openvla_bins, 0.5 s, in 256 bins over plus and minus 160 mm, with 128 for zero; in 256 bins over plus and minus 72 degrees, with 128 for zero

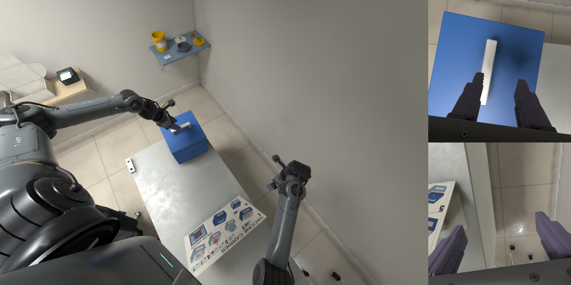R 315 193 772, -2 40 92, 78 -57 26, 94. L -212 -99 853, 37 20 91, 48 79 -37, 44. Base. Camera 1071, 0 -42 -91

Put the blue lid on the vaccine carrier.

128 128 128 128 128 128 255 125 163 101 128 128 128 118 128 128 128
